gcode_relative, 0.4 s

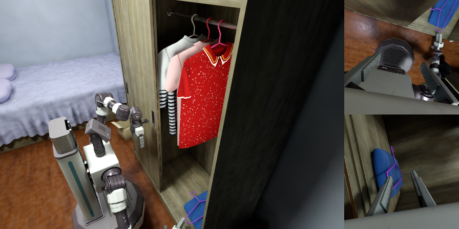R 449 -405 204, 91 42 0, 0 0 100, 44. L 308 -22 758, 0 0 -100, 0 -100 0, 104. Camera 1 -992 1661, 42 71 -57, 86 -51 0

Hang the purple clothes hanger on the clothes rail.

T1 G91 G1 X34.2 Y17.3 Z-33.8 A0.0 B0.0 C0.0 S33.0
T2 G91 G1 X0.0 Y0.1 Z0.0
